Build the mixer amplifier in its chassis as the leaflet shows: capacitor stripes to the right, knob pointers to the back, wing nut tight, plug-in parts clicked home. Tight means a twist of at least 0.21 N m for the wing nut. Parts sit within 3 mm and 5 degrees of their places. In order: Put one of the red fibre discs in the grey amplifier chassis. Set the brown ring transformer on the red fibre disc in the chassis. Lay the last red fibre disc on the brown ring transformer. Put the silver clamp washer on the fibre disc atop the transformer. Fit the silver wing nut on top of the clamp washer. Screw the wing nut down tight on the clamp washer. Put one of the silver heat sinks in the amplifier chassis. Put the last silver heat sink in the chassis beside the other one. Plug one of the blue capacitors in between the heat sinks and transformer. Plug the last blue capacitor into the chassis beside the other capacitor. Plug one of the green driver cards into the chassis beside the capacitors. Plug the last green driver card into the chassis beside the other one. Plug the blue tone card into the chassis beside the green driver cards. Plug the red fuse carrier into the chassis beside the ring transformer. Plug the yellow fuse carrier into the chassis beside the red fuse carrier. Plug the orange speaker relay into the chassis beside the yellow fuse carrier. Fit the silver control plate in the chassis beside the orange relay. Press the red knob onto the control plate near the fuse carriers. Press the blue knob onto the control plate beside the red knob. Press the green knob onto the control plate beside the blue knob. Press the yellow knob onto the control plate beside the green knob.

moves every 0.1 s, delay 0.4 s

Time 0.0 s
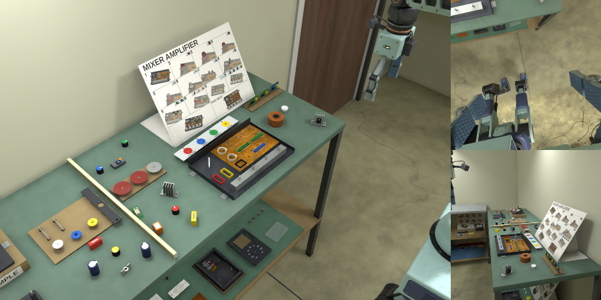C543 R612686512499600500564501577138e632597429

hold
B503501499
B512502498
B525504496
B537506494
B547507492
B554508490
B559509489
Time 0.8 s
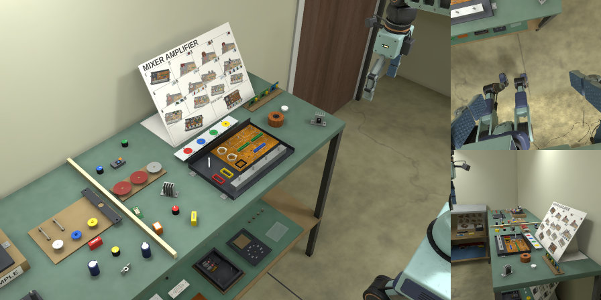C543 R610685514499600500564501577138e630597430

B562509489
B562509490
B561509490
B555509490
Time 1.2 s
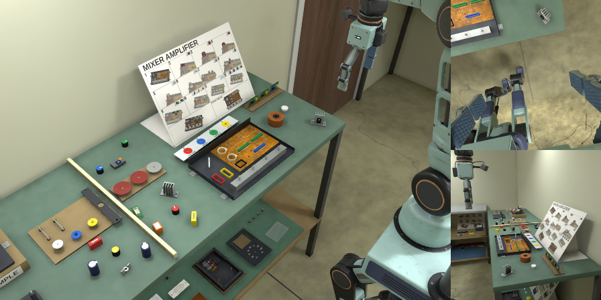C543 R594685526499600500566501575138e614597440

B549508491
B539506493
B529504495
B517503497
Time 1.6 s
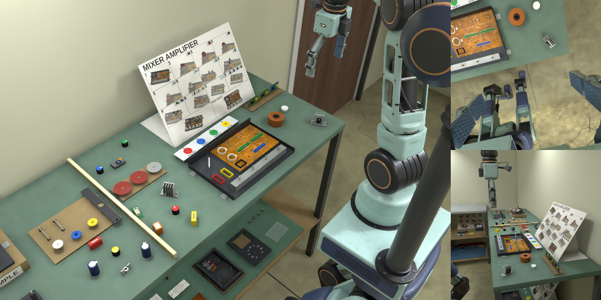C543 R574686542499600500569501573138e591597456

hold
hold
hold
hold
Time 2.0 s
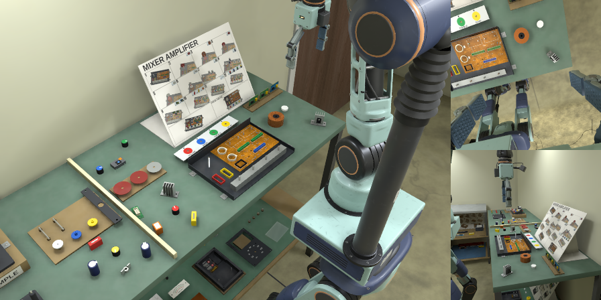C543 R563686552500600499570501571138e577597467

hold
hold
R481500490500495500500
R460500480500490500460
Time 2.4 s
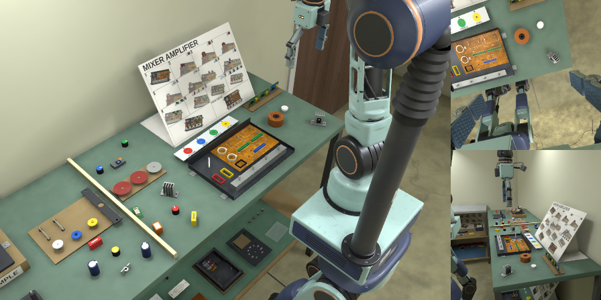C543 R563685552499600500570501571138e576597467

R451500475500488500460
R452500475500487500460
R452500476500487500460
R451500476500487500460
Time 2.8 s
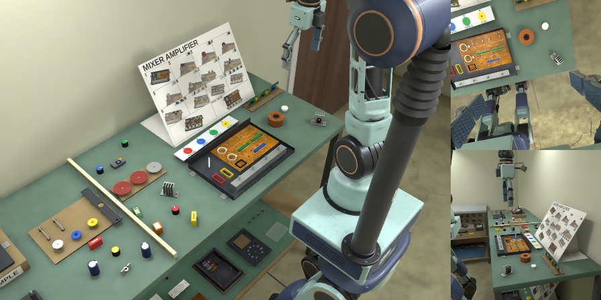C543 R557686549499600500566501575138e576597466

R450500475500487500466
R451500475499487500500
R452500476499488501500
R451500476500488501500
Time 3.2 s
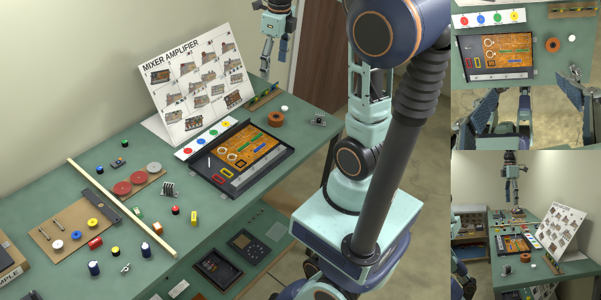C543 R536685538500600500551500586096e574596462

R450500475500487501500
R452500475500487501500
R451500475500487501500
R452500476500488500500
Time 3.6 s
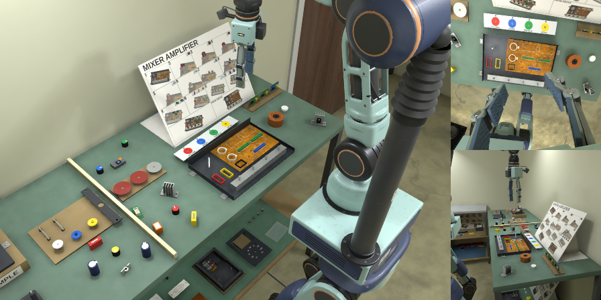C543 R514686528500600500533500595069e569596462

R452501476500488500500
R451501476500487501500
R450500475499487501500
R451500475500488501500
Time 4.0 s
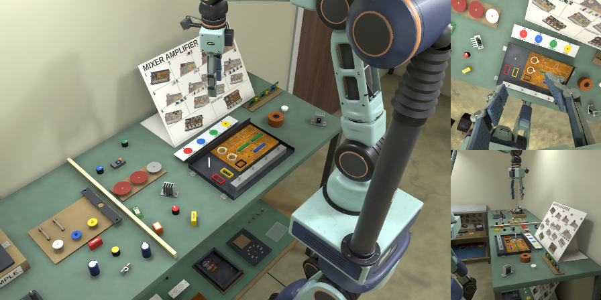C543 R492685516500600500513500599069e561598463

R451500475500487501500
R451500475500487501500
R451501475500487501500
R452501476500488500500
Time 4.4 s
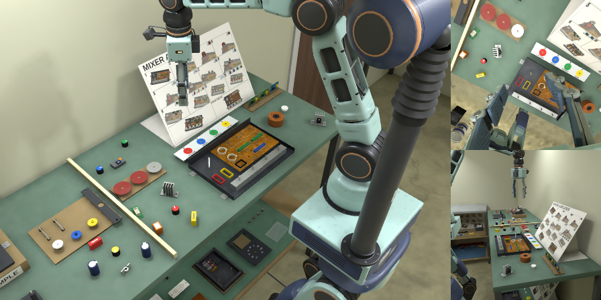C543 R468685504501600500492500600069e546605467

R452500476500488500500
R452503477500488501500
R457515479500490501500
R466529484500493501500
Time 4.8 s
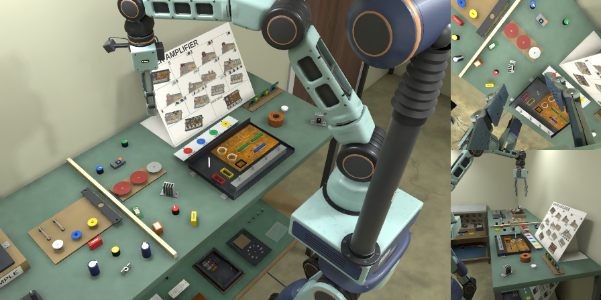C543 R448685495501600500474500597069e534613468

R479542492500496501500
R491550499
R496555501
R497555502
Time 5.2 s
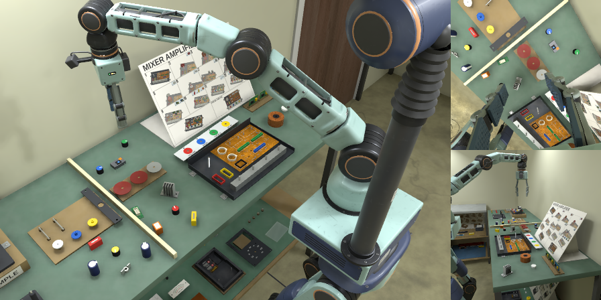C543 R429690485501600500459500591069e515630467

R497554502
R497553502
R496553501
R496553501
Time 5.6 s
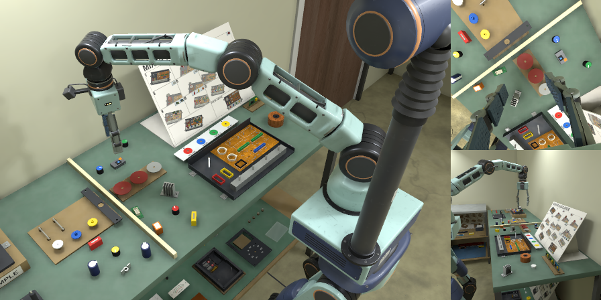C543 R425712484501600500457500590069e510637467

R497550501
R498541501
R499523500
R499507500
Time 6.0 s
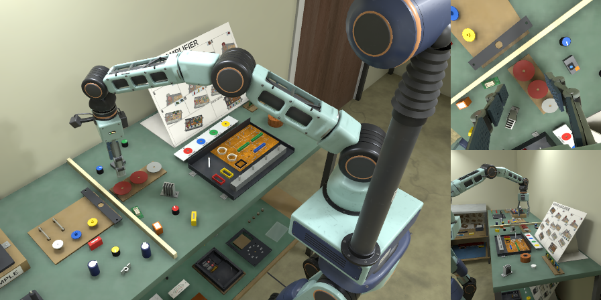C543 R423736484501600500457500590069e507644468

hold
hold
R502505497
R504510495
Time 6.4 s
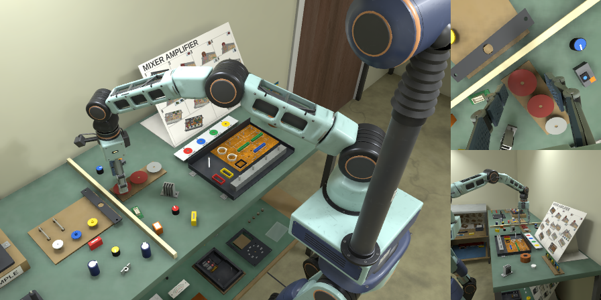C543 R422751484500600500457500590070e504652469

R504511496
R502510498
hold
R500502500
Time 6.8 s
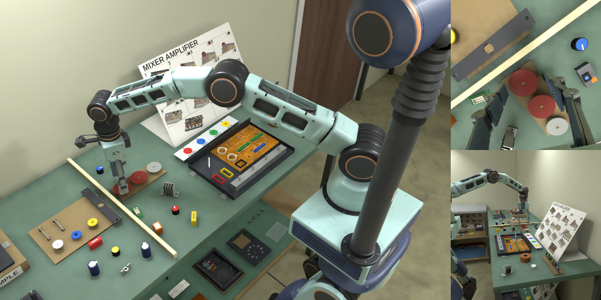C543 R423753483500600500457500590069e504651469

hold
R500500500500499500460
R500500500500499500460
R500500500500500500460
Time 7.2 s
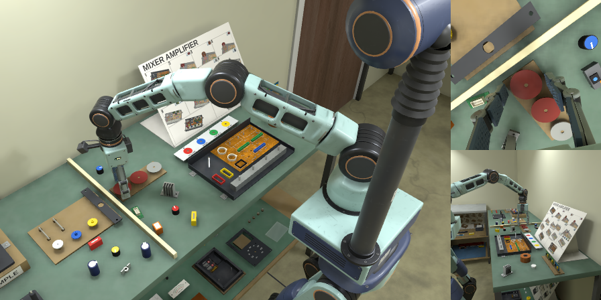C543 R424756483500600500457500590069e504652469

R500500500500500500460
R500500500500500500490
R500500500500500500490
R500500500500500500490
hold
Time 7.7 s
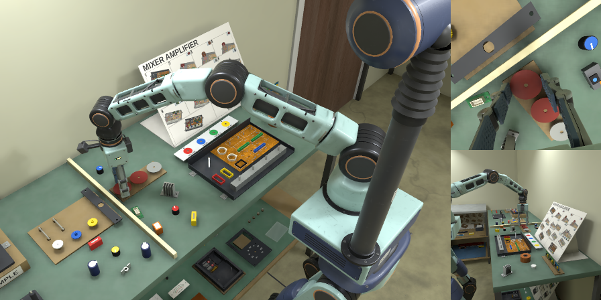C543 R424756483500600500456500590055e504652469

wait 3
R500483500
R502467501500501500500
R514463506500503500500
R528473511500506500500
R539485516500508500500
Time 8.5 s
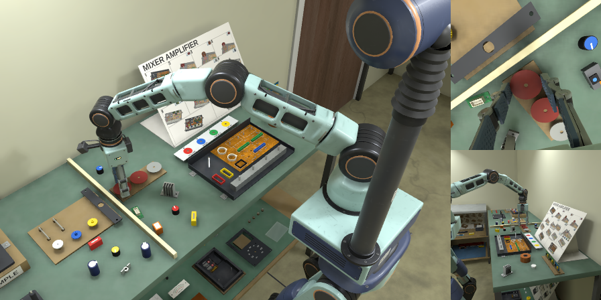C543 R424756483500600500456500590054e504652469

R545495518499510499500
R548499520499511499500
R548500521500511499500
R548500521500512499500
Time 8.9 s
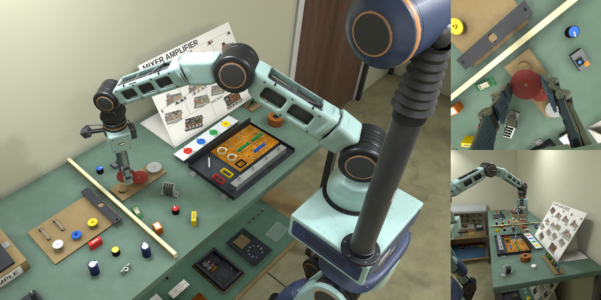C543 R430742486499600501461499592054e510639470

R547500520500512499500
R547500519500511499500
R548500519500511499500
R548499520499511499500
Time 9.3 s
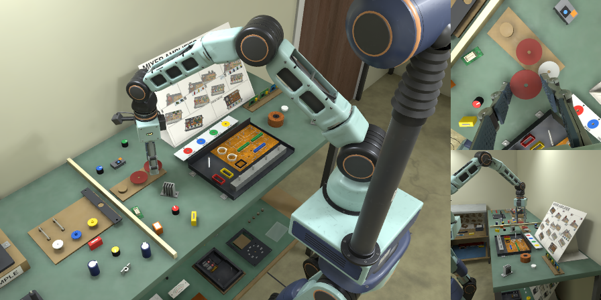C543 R450741494499600500476499597054e523624473

R545500519499510499500
R536506516500508499500
R526511511500506499500
R512508505
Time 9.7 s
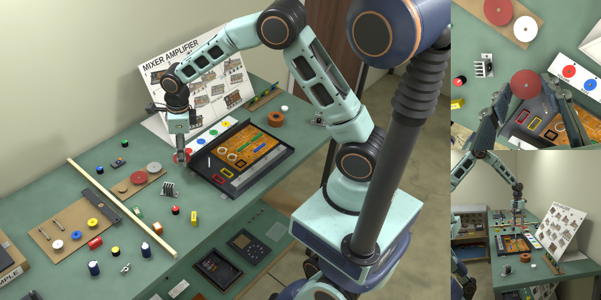C543 R472741503499600501494499600054e534615474

R503503501
R500500500501500500500
hold
hold
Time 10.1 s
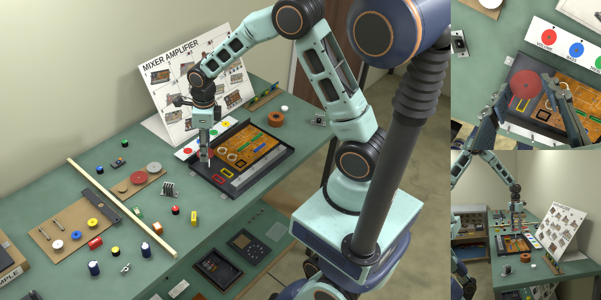C543 R488743509500600500507500600054e541611477

R502504499
R503508498500500499500
R502509499
R500508500
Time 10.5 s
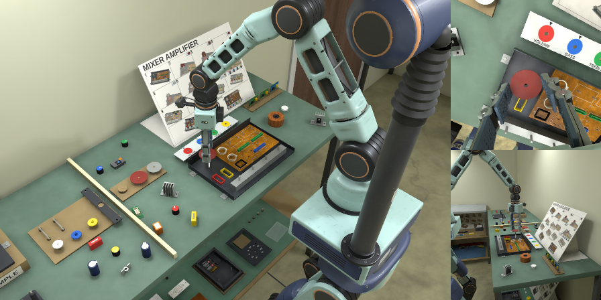C543 R489744510500600500507500600054e541611477

R500510500
R500514500
R500515500
R500515500
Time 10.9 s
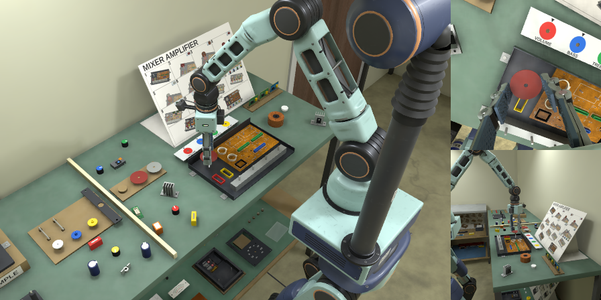C543 R489747509501600500507499600054e540612477

R501515500
R500514500
R500508500
hold
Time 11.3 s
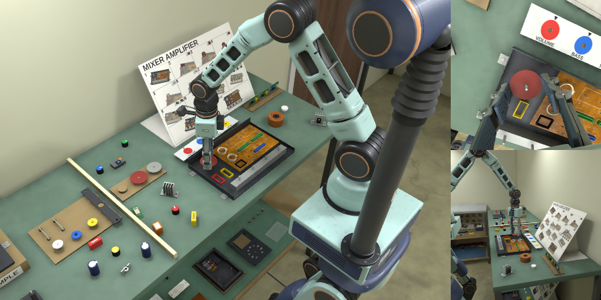C543 R489753509501600500507500600054e536616479

hold
R500500500500500500510
R500500500500500500506
hold
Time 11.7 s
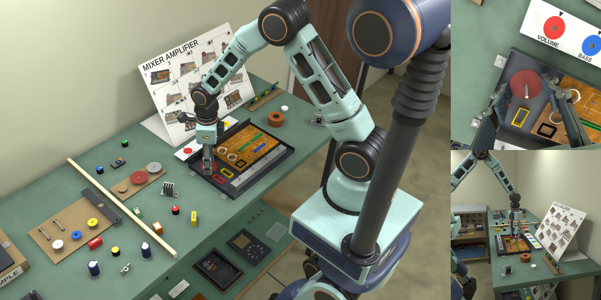C543 R490757509501600500507500600054e535618481

hold
hold
hold
R500482500
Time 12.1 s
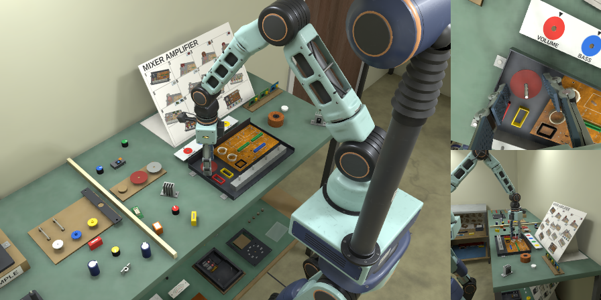C543 R489757509501600500507499600062e535618481

R502465502500500500512e517482487
R511461510500502500500e522481490
R522471520499503500500e523485498
R531483532499505500500
R536495537500506500500
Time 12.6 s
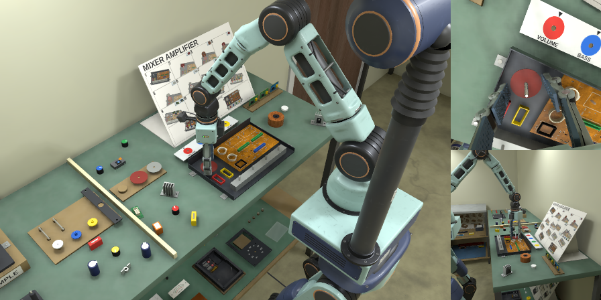C543 R489755509501600500507499600060e536616480

R538500539500507500500
R538500538500507500500
R539500538500507499500
R539500539500507499500
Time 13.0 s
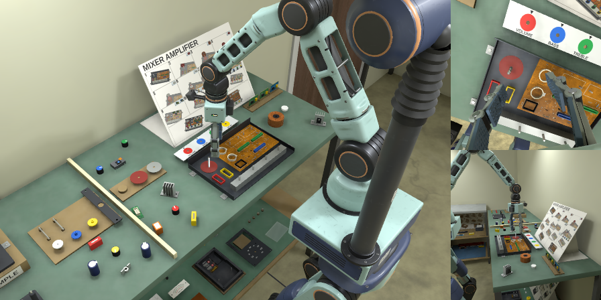C543 R498742518500600500512500599072e546610478

R537500538500507500500
R539500539500507500500
R539500539501507500500
R539501539501507500500
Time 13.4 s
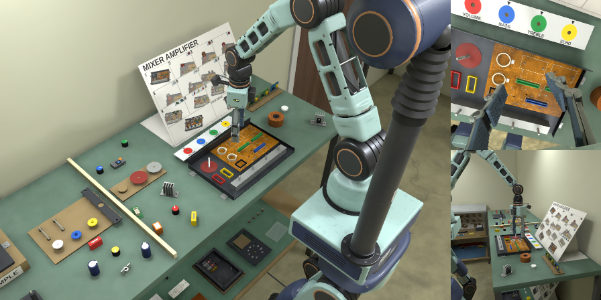C543 R517741537500600500524500597072e554610487

R538501537500506500500
R536502536500506500500
R527512528501505500500
R516521516
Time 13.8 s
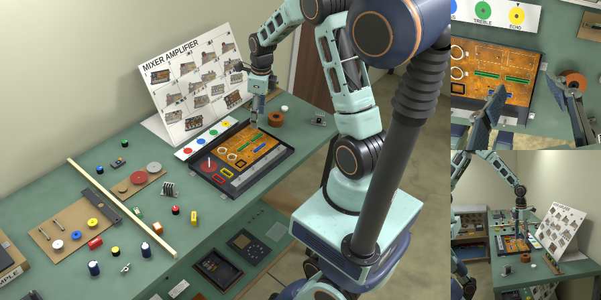C543 R532742552500600500533500595072e559612493

R506515507
R502505502
hold
hold
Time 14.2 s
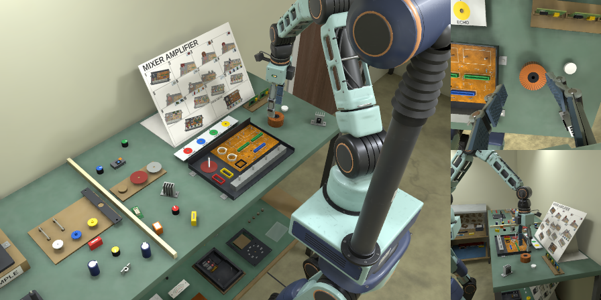C543 R548745568499600499541501591072e565619504

R499508500
R499516500
R498519500
R499517500
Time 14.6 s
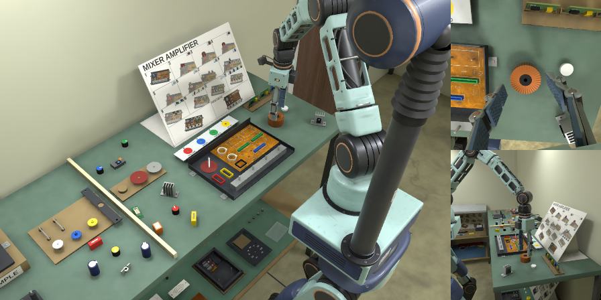C543 R549748569499600500541500591072e565620505

R499510500
hold
hold
R500499500500501499460
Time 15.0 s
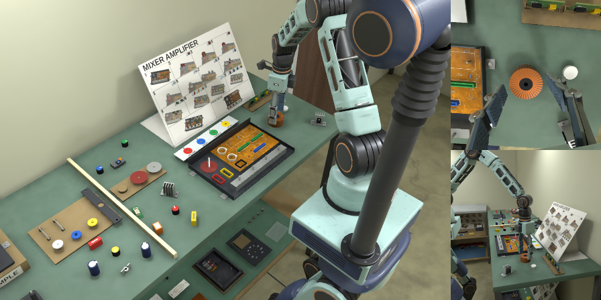C543 R549753569500600500541500591072e564622507

R500500500500501499460
R500500500500500500460
R501500500500500500460
R500500500500500500490
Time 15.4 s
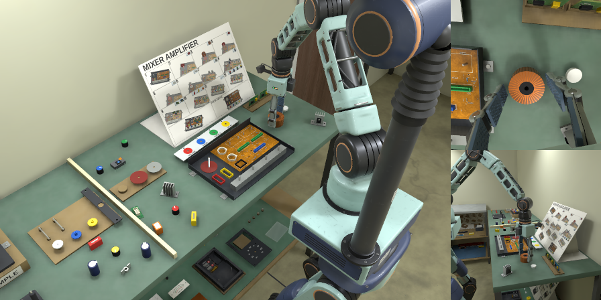C543 R549756569500600500541500591072e564624508

R500500500500500500490
R500500500500500500490
hold
hold
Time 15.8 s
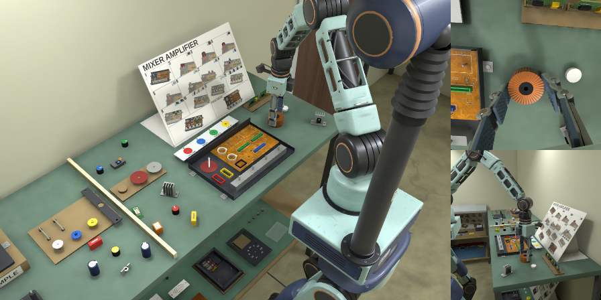C543 R548756569500600500542500591057e563624508

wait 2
R500483500
R499467498
R491461491
R482466481
R472481473
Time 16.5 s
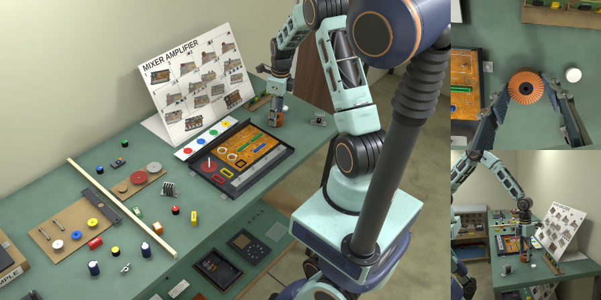C543 R548755569500600500542500591057e563624508

R467493467
R465499464
R464499464
R463499463
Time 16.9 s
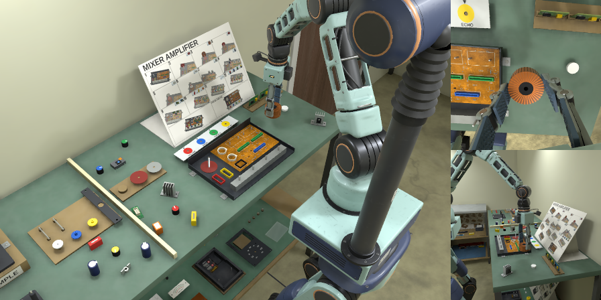C543 R543741563500600501542499591057e563615499

R464499464
R465499464499500501500
R464499463
R464499463
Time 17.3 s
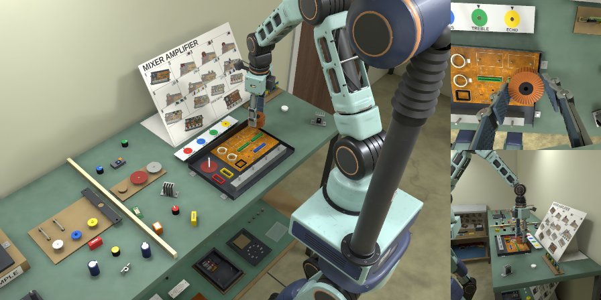C543 R525740545501600501542499591057e556610488

R464498463
R464498464
R465499464
R468499468
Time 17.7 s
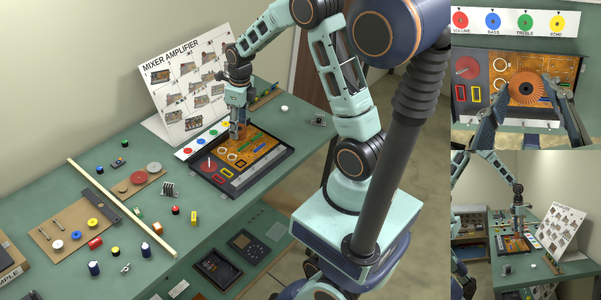C543 R509740529500600500542500591057e550609481

R472499472
R484499483
hold
hold
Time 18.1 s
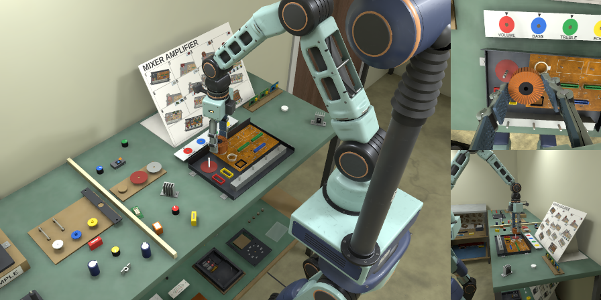C543 R494740513500600500542500591057e543609475

hold
R500502500
R500506501
R500508501
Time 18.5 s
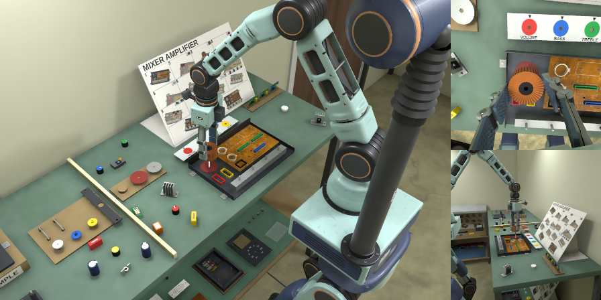C543 R490740509500600500542500591057e541610473

R500508501
R500509500
R500512500
R500514500
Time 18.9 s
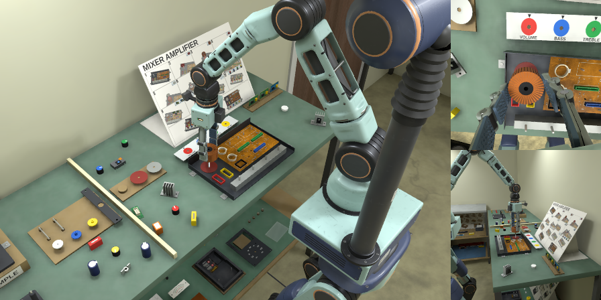C543 R490742509500600500542500591057e541610474

R500514500
R500514499
R500512499
R500507499
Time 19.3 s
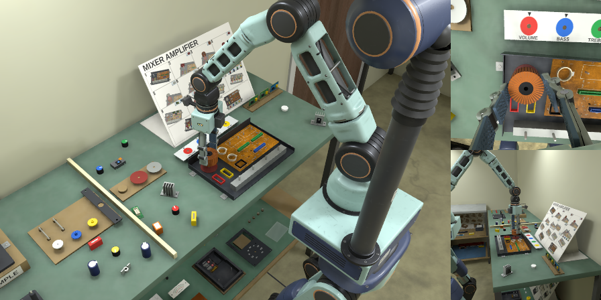C543 R489749510500600500542500591057e538613476

hold
hold
R500500500500500500510
R500500500500500500505
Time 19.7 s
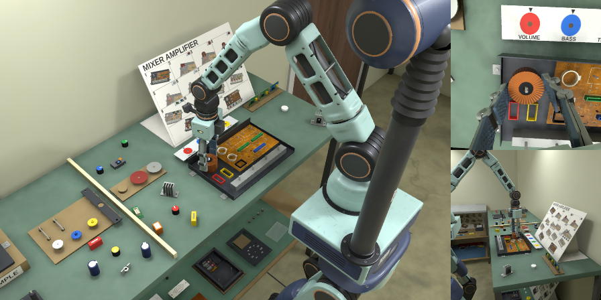C543 R489754509500600500542500591057e535616477

hold
hold
hold
hold
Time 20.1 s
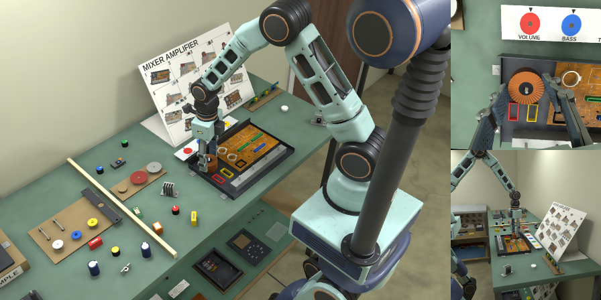C543 R489754509500600500542500591066e535616477

R500484500
R496469499500499500508
R480470495500495500500
R464483490500491500500
R454493487500488499500
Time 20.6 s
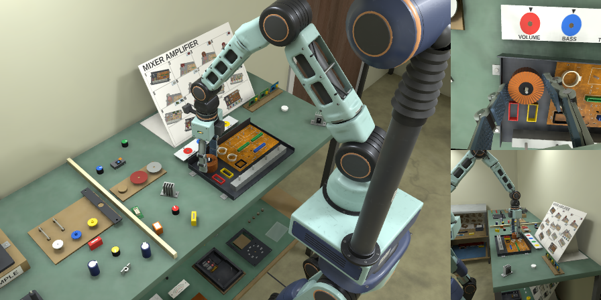C543 R489752509500600500542500591062e536615477

R452498486500486500500
R451500487500486500500e474519496
R450500487500486501500
R450500486500486501500
